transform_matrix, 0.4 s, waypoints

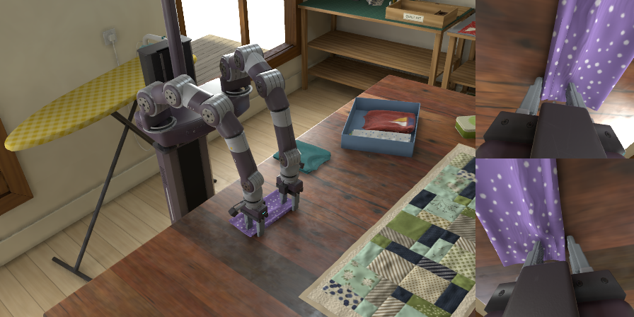R 472 -93 14, -3 -1 -100, 99 10 -3, 47. L 457 97 14, -3 -1 -100, -99 -10 3, 47. Base. Camera 1502 -876 1214, -67 48 -56, 63 77 -9
right matrix: -0.103 0.994 -0.025 0.472 0.995 0.103 -0.006 -0.093 -0.003 -0.026 -1.000 0.014; gripper: 0.047
left matrix: 0.099 -0.995 -0.032 0.457 -0.995 -0.099 -0.005 0.097 0.002 0.032 -0.999 0.014; gripper: 0.047
base: 0.000 0.000 0.000

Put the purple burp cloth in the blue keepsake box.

right matrix: -0.103 0.994 -0.024 0.466 0.995 0.103 -0.005 -0.094 -0.002 -0.024 -1.000 0.014; gripper: 0.037
left matrix: 0.100 -0.995 -0.028 0.451 -0.995 -0.099 -0.006 0.097 0.004 0.028 -1.000 0.012; gripper: 0.035
base: -0.001 0.000 0.000
